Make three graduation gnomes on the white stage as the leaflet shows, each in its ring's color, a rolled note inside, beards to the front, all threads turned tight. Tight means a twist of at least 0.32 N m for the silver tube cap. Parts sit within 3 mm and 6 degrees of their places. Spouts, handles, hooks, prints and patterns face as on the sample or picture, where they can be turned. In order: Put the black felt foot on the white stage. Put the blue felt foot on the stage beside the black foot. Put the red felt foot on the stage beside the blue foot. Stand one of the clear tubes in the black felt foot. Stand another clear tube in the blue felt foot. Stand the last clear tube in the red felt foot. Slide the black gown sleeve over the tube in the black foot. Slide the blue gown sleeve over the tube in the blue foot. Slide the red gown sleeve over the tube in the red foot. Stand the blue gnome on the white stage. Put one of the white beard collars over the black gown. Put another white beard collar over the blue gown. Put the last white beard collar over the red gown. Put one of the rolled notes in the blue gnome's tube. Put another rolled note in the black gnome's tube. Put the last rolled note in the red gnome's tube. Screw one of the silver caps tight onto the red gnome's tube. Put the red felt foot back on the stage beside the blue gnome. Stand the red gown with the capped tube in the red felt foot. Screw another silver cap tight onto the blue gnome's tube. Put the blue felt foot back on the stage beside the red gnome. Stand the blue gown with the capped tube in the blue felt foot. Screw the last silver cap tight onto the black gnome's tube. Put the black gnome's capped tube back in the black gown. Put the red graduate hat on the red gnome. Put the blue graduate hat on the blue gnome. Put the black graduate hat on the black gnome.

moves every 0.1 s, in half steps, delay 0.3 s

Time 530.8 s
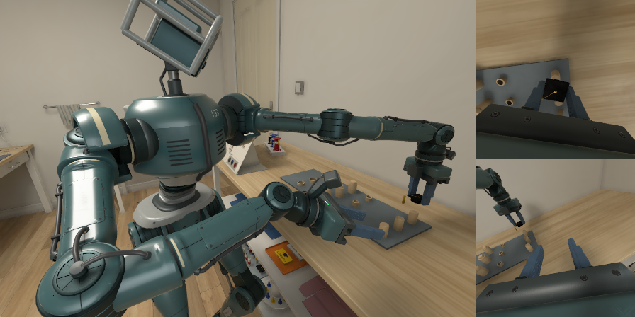C520 R566578341594534505505500400048e451562299 L640601398500600499504499400041e566537397

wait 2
B495502500
B487505500
B477509500
B468512500
B460515500
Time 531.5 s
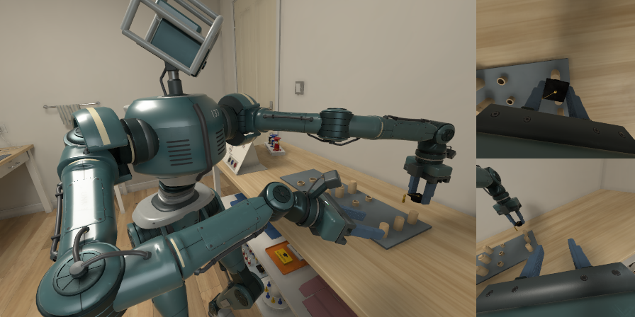C520 R566578341594534505505501400048e451562300 L640601398500600500504500400041e565536397

B453518500
B447520500
B442522500
B438524500
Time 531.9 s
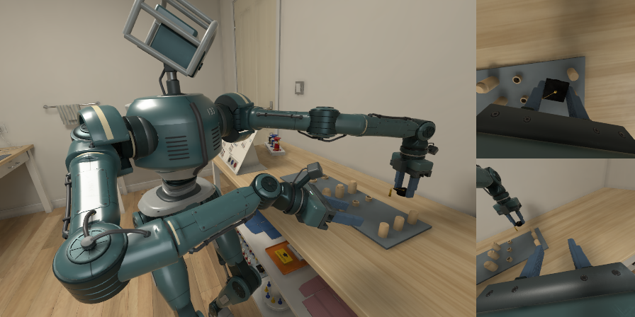C520 R561578354594534505505501400048e446562312 L635601411500600500504500400041e560536410

B436525500
B435525500
B435524500
B437523500
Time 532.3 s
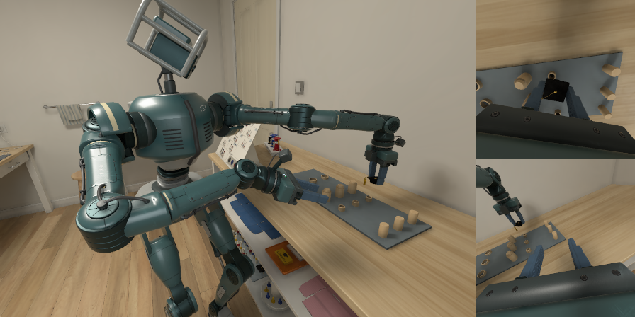C520 R551578378594534505505500400048e437562336 L625600435500600500504500400041e551536434

B441522500
B446521500
B452518500
B459515500
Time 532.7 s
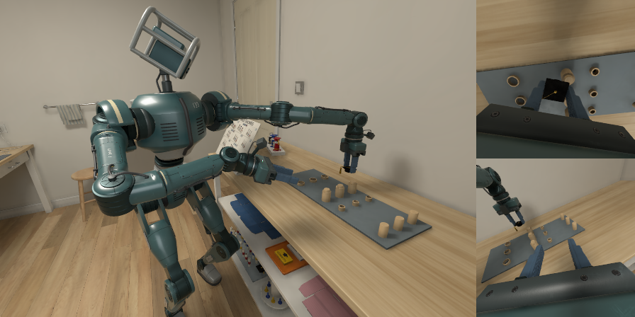C520 R540578406594534505505500400048e425562364 L614600463500600499504499400041e540536462

B467513500
B476510500
B485506500
B493502500
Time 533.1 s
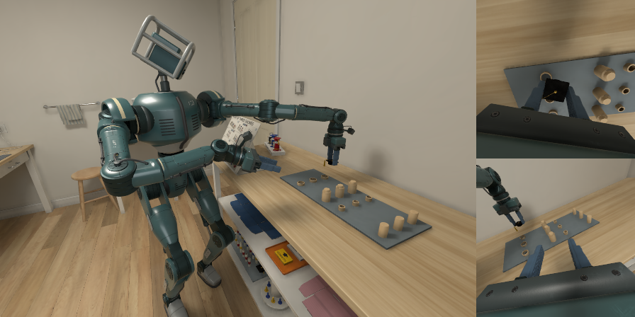C520 R532578427594534505505500400048e417563385 L605600484500600499504499400041e531536483

hold
hold
hold
hold
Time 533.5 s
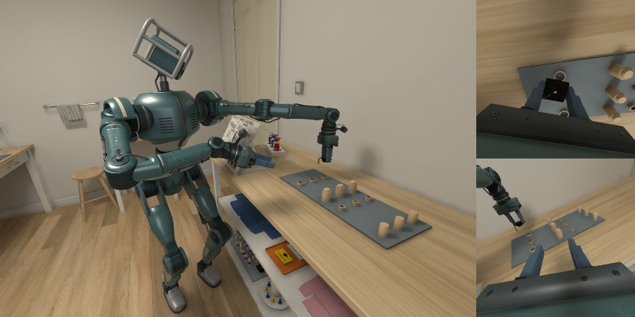C520 R529578434594534505505500400048e414563392 L603600491500600499504499400041e528536490

L497478510
L493458525500494500500
L482452560500480500500
L471462597500466500500
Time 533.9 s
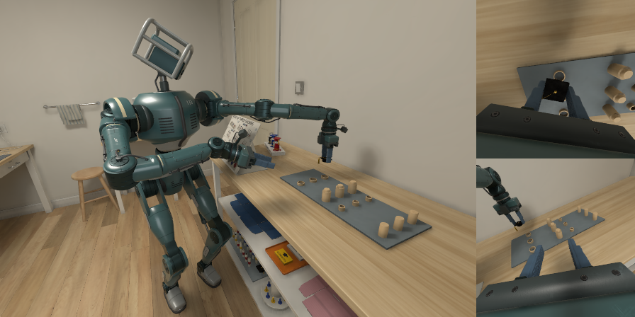C520 R529578434594534505505500400048e414562392 L603600491500600500504500400041e528536490

L464474618500456500500e494470497
L461484624502448502500e503476508
L461490626502442502500e510484517
L463492628502438500500e519492527
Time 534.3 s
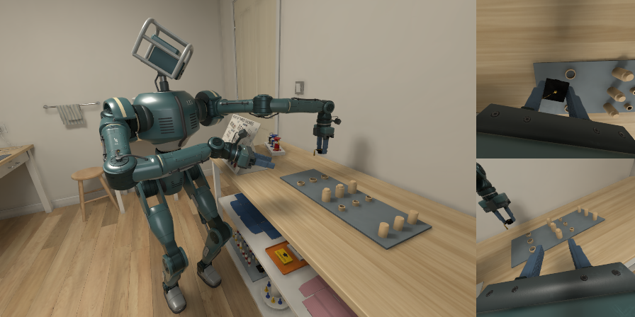C520 R529578434594534505505500400048e414562392 L599592503501600499517499402041e526531488

L461492626500434500500e522496533
L461492626500432502500e526494544
L461492626500428502500e529494552
L463492626502428500500e531496559
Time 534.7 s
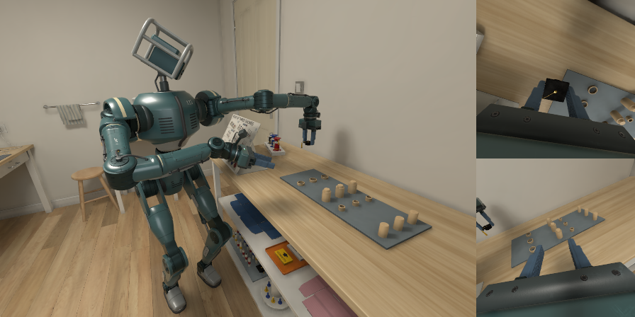C520 R529578434594534505505500400048e414563392 L591589530500600500556500417041e528527491

L463492626502428500500
L461492628500426500500
L461492628500426500500
L463494626500428500500
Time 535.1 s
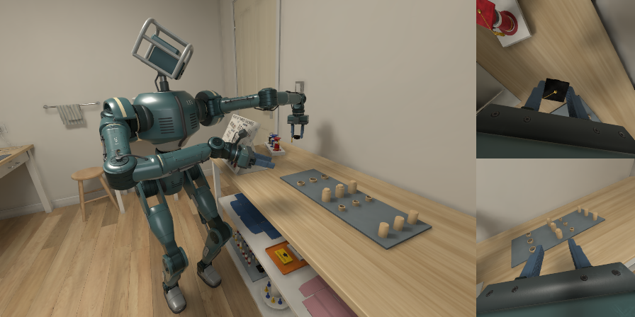C520 R529578434594534505505500400048e414562392 L583587557500600500590500456041e534525502

L463494624502432500500e518502591
L461492626502434500500e513498601
L461490626500436500500
L463492626500440500500
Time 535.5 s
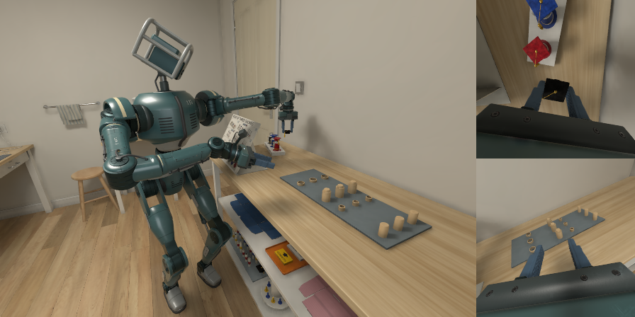C520 R529578434594534505505500400048e414562392 L575586585500600499600500509041e540526519

L463498626502446500500
L464504622502452500500
L468518605500466498500
L475532581500480498500
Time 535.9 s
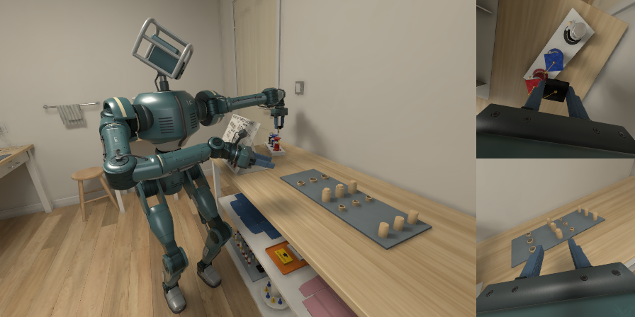C520 R529578434594534505505500400048e414562392 L567584612500600499584501554041e542527542

L488540545
L496538518502498500500
L502522502
hold
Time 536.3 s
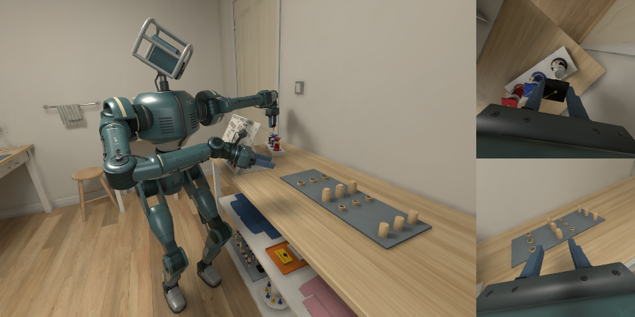C520 R529578434594534505505500400048e414562392 L560587634500600499567501574041e537531564

L500500500
hold
hold
hold
hold
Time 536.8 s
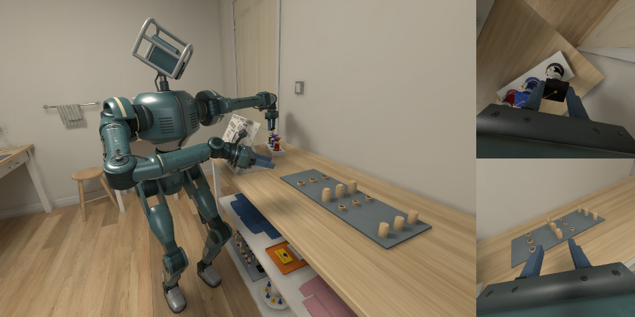C520 R529578434594534505505500400048e414562392 L560593637500600500566500575041e536532566

L500500498
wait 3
L500508498
L499516496
L499516496
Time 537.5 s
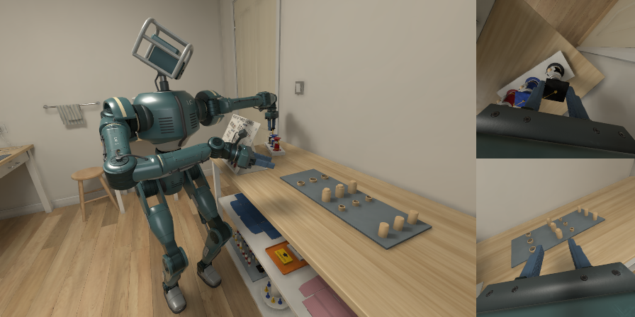C520 R529578434594534505505500400048e414562392 L560593636500600500566500575041e536532566

L500510498
L500504500
hold
hold
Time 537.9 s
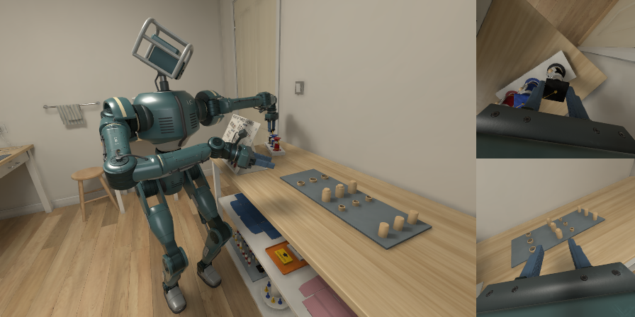C520 R529578434594534505505500400048e414562392 L560595636500600500566500575041e536533565

L500504500
L500508500
L500510500
L500508500
L500508500
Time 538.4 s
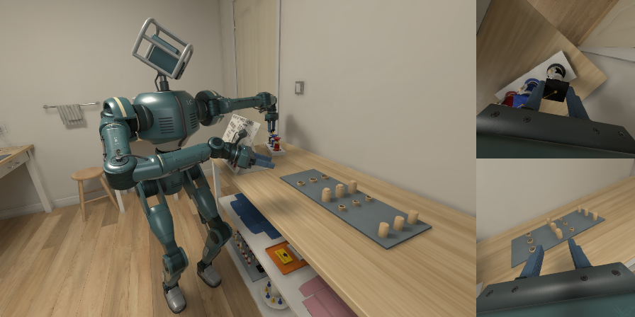C520 R529578434594534505505500400048e414562392 L560596636500600500566500575041e536533565

L500508500
L500506500
L500504500500500500509
hold
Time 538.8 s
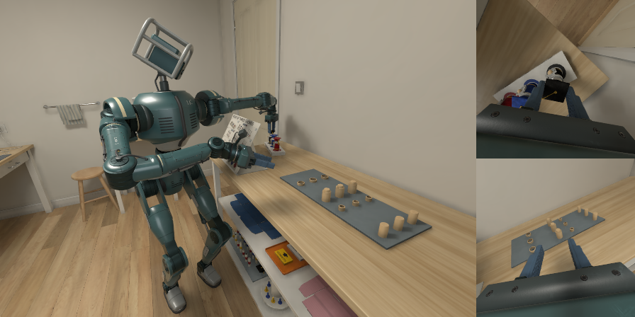C520 R529578434594534505505500400048e414562392 L560598636500600500566500575041e536534565

hold
hold
L500496500
L500478500
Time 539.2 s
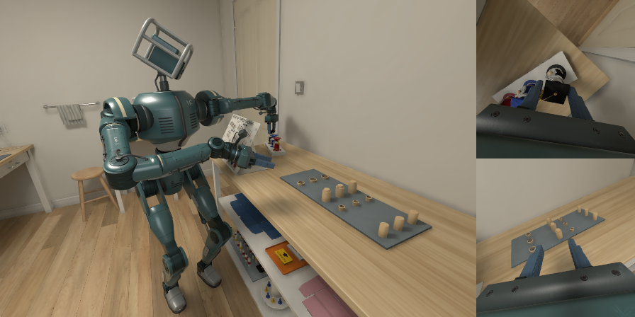C520 R529578434594534505505500400048e414562392 L560599636500600500566500575050e536534565

L500462500
L500470498e500484498
Le500490500
hold
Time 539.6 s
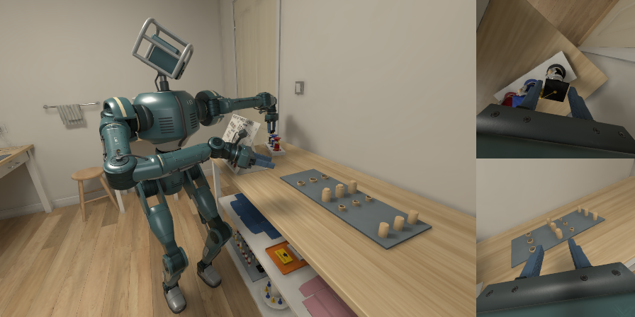C520 R529578434594534505505500400048e414562392 L560596636500600500566500575050e536533565

hold
hold
L500500500500500500476
hold
hold
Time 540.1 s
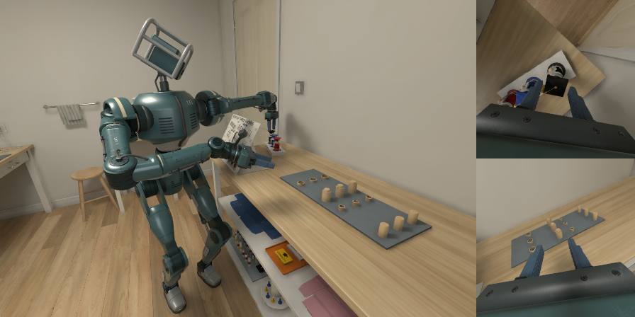C520 R529578434594534505505500400048e414562392 L560593635500600500566500575050e536532565

hold
hold
hold
L500504500
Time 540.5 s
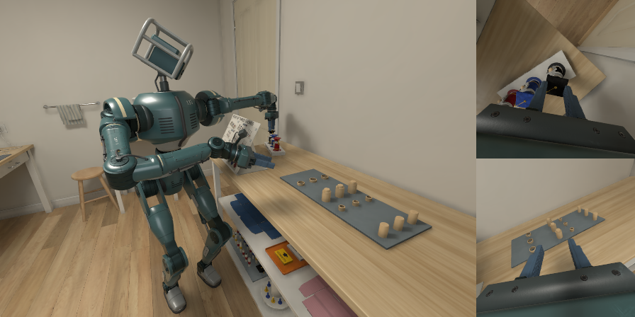C520 R529578434594534505505500400048e414562392 L560593635500600500566500575028e536532565

L500510500
L500514500
L500516500
L502520500
L502522500
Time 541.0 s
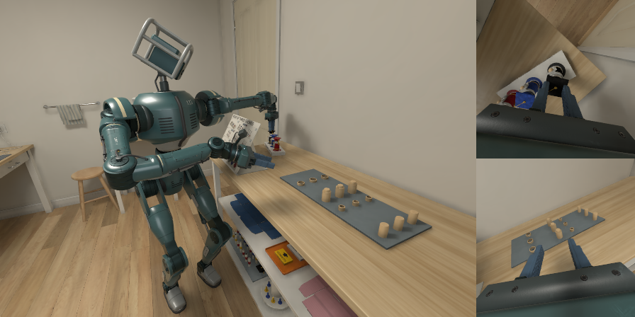C520 R529578434594534505505500400048e414562392 L560594635500600500566500575026e536532565

L502524498
L502524498
L504522499
hold
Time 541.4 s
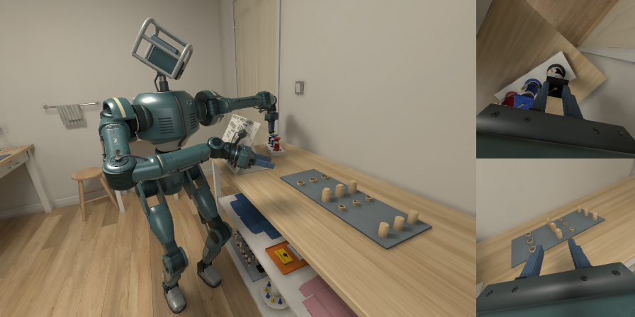C520 R529578434594534505505501400048e414562392 L559595636500600501566499575026e536532565

L502518498
hold
hold
L504506499
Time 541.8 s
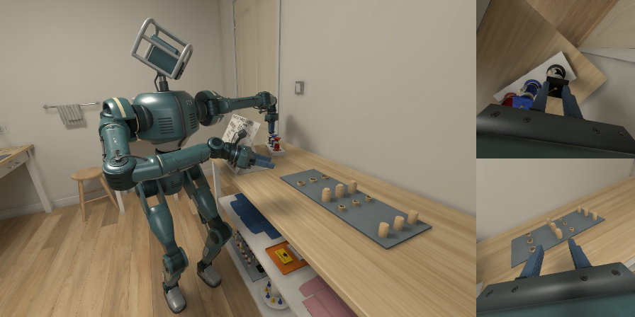C520 R528578434594534505505501400048e414563392 L559597636499600501566499575026e536533565

L504496499
L502488498
L500482498
L500486500
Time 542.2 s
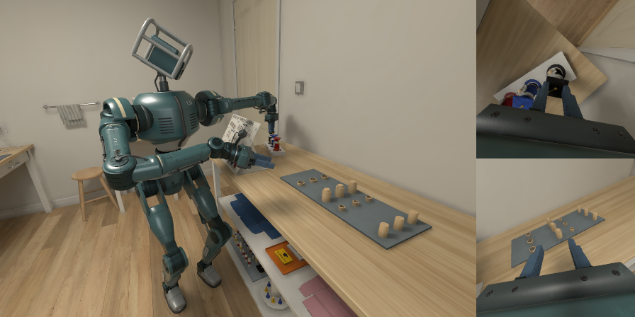C520 R529578434594534505505500400048e414563392 L560596636500600501566500575026e536533565

hold
L500500500
hold
hold
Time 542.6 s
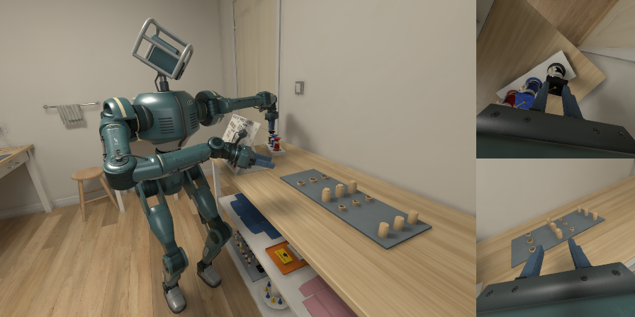C520 R529578434594534505505500400048e414562392 L560594636500600500566500575026e536532565

L502502498
L502506498
L502508498
L500510500
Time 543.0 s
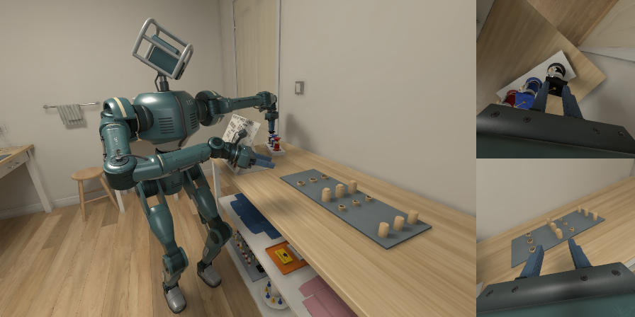C520 R529578434594534505505500400048e414562392 L560594635500600500566500575026e536532565

L500512500
L498514502
hold
L500514502
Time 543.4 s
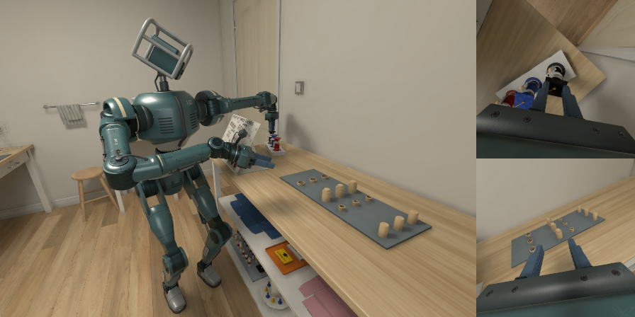C520 R529578434594534505505500400048e414562392 L560594635500600501566499575026e536532565

L500518500
L502522500
L502522498
L502524498
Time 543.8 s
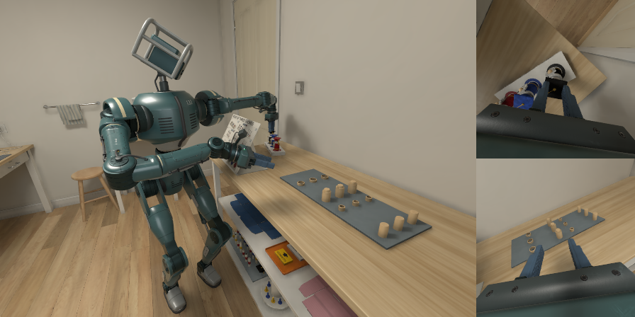C520 R529578434594534505505501400048e414562392 L560595636500600501566500575026e536533565

hold
hold
hold
hold
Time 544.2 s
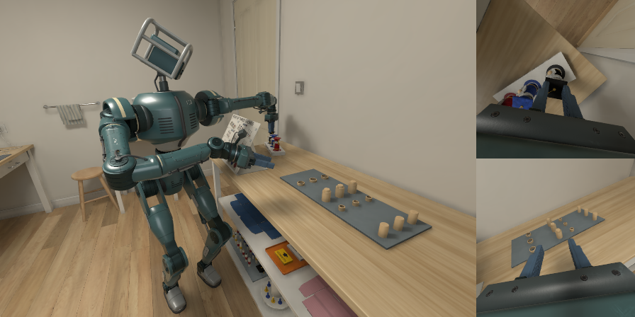C520 R528578434594534505505501400048e414562392 L559596636500600502566499575026e536533565

L504506497
L503496496
L503488496
L500482498
L500486500
